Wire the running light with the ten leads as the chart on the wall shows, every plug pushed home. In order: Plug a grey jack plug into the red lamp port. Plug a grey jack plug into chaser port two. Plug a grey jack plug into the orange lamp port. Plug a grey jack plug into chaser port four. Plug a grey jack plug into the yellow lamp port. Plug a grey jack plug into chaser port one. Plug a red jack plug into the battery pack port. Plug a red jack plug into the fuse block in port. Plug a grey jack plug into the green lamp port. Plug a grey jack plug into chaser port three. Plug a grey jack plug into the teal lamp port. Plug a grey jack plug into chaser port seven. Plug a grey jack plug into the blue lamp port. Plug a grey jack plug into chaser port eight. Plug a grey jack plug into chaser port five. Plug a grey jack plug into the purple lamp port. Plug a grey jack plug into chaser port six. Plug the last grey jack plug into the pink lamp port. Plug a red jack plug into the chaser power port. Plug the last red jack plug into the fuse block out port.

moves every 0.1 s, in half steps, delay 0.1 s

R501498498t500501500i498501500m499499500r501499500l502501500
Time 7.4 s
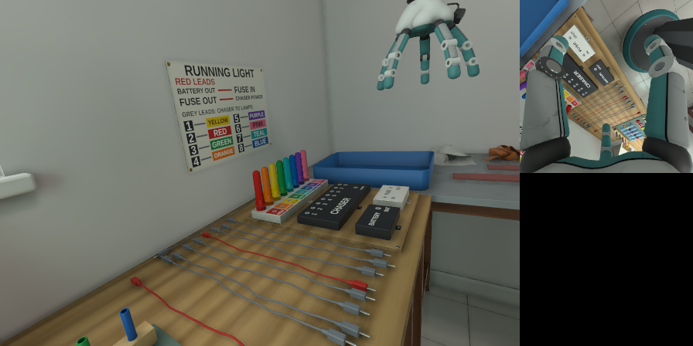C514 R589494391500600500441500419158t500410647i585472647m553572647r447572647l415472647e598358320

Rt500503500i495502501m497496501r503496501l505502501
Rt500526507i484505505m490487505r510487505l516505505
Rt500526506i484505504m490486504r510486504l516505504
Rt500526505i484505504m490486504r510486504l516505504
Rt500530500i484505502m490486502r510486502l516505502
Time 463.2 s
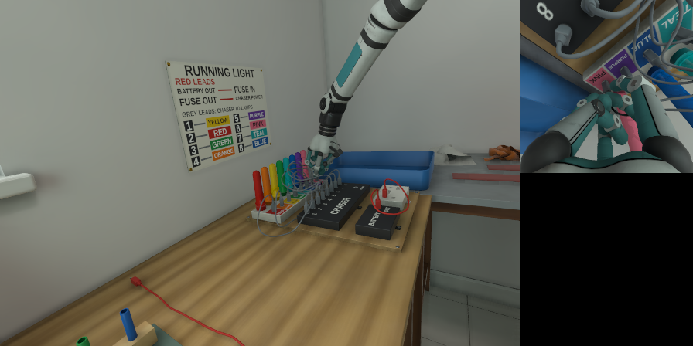C514 R546562474477595520428469562024t500531592i520494646m510494622r508485610l481494646e592443384

Ri499499500
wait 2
R501484494
R500468484
R490450456
R477442426
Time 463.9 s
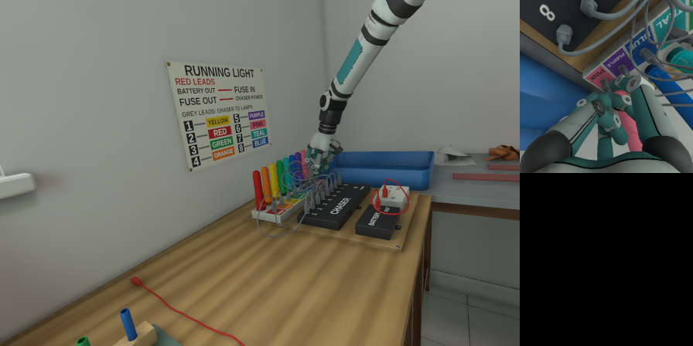C514 R546559472477595521428469562023t500531591i519494646m510494622r507485610l481494646e593441382

R461444404
R449456393501496498500
R443470391507484495500
R441478395515472490500
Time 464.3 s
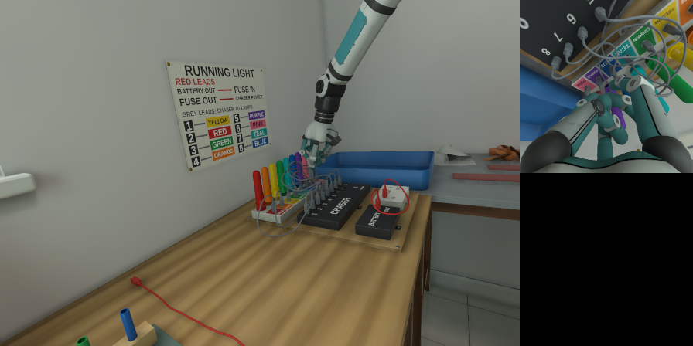C514 R538548454477595521427469561023t500531592i519494646m510494622r508485610l481494646e591426369

R438484400521464486500
R435488403524458486500
R434492407525454484500
R435496410525450484500
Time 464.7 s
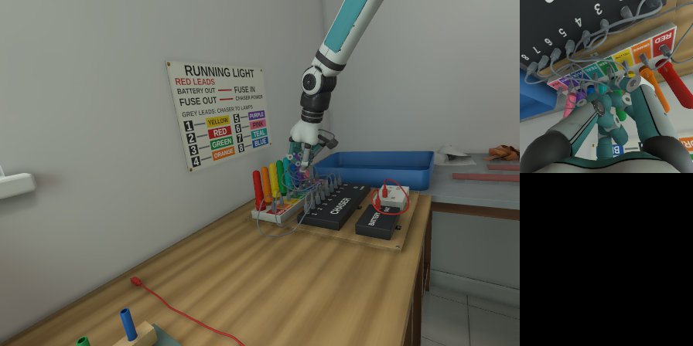C514 R523545430479593531410470531023t500531591i519494646m510494622r507485610l481494646e585417352

R433500414525448484500
R430502416525446484500
R428502420526444485500
R428504422526444487500
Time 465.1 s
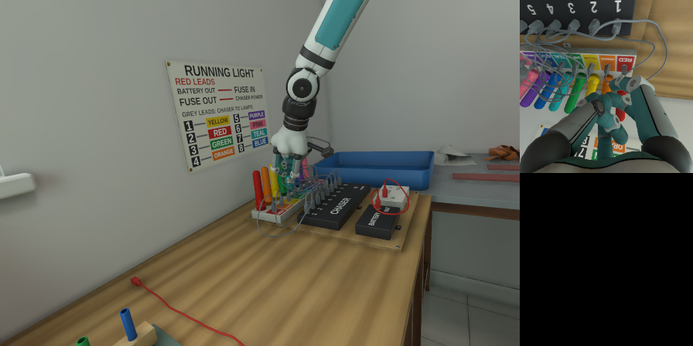C514 R509545414478589539403478495023t500531592i519494646m510494622r508485610l481494646e580416345

R429508425524442486500
R427510429525442484500
R426510430525440484500
R425512432525440484500
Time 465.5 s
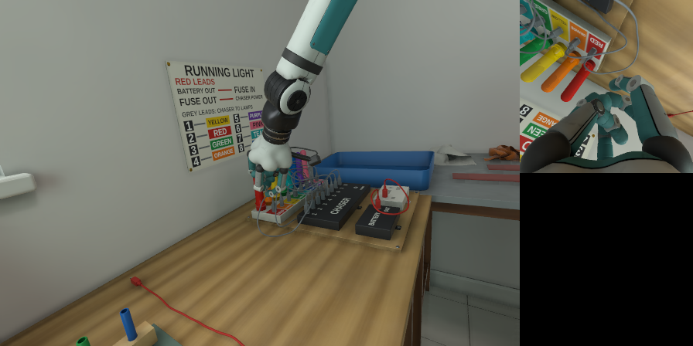C514 R491547396469584544415497447023t500531591i519494646m510494622r507485610l481494646e571419337

R425512436526440482500
R423514440526440482500
R420516443526438482500
R421518444527438480500
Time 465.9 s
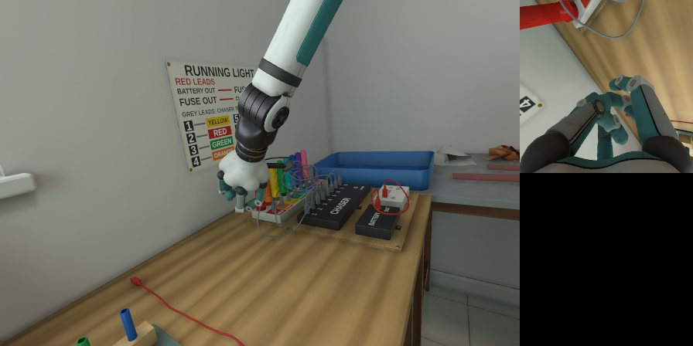C514 R474550382460581544448520417023t500531592i519494646m510494622r508485610l481494646e562424332

R420520445527440480500
R419520449528440481500
R418524453529440480500
R417526455532440479500
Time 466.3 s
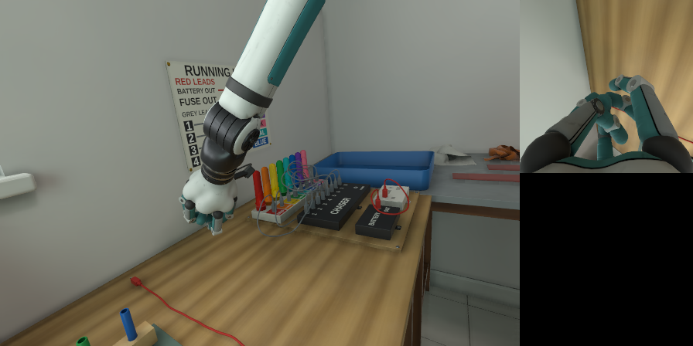C514 R458554371454579541488540409023t500531592i519494646m510494622r508485610l481494646e555431329

R418530458534440480500
R420532463536442481500
R425536470536444481500
R433540477536448483500
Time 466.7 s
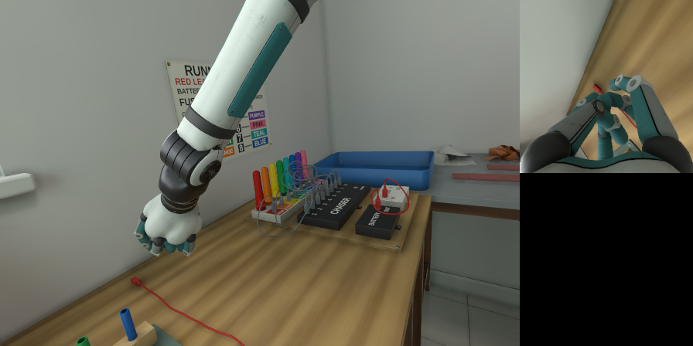C514 R439561362449577539533559427023t500531592i519494646m510494622r507485610l481494646e545443325

R450538484529460488500
R467534493520472493500
R484520500511486497500
R495510502
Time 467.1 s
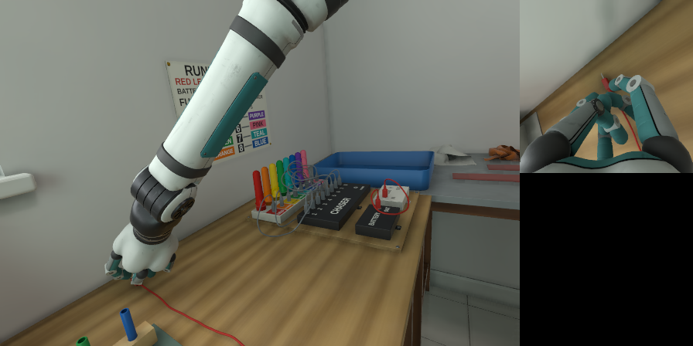C514 R428570358445574539559567455024t500531592i519494646m510494622r508485610l481494646e539457324

hold
hold
hold
hold
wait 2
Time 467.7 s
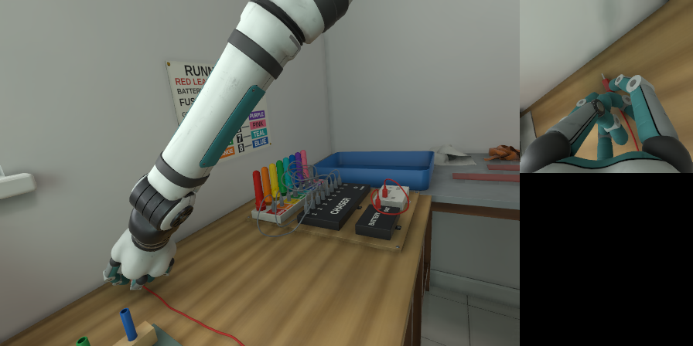C514 R426572358445574540560568457024t500531592i519494646m510494622r508485610l481494646e538459324

hold
R505496503
hold
hold
hold
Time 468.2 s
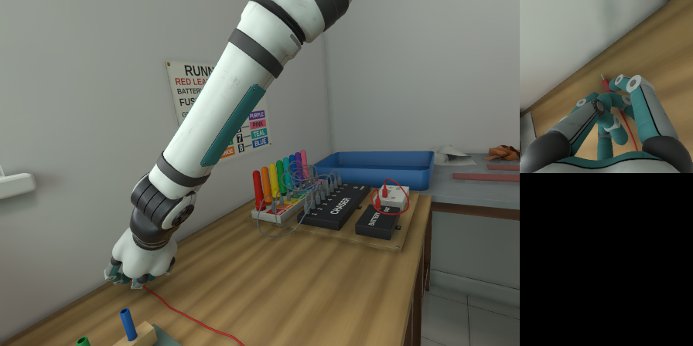C514 R427571359445573540560568457023t500531591i519494646m510494622r507485610l481494646e538458324

R501504503
R497512505
R496520507
R496524507
R498516508501498503500
